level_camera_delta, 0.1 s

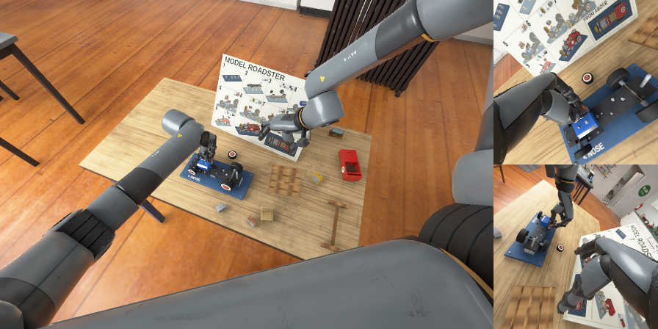R 101 559 436, 1 100 0, -79 1 61, 96, tips 17 -13 122, 29 106 123, 6 107 125, -18 107 121. L -145 664 457, -5 97 -24, -43 -24 -87, 0, tips 16 -40 123, 24 -57 126, 6 -56 124, -14 -43 56. Base. Head -13 58. Camera 735, 0 85 53, 100 0 0

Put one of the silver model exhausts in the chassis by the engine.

R500500500t500500500i500500500m500500500r500500500 L500501499500500500520t497516501i501493500m500492500r500500500 B500500500 E501500
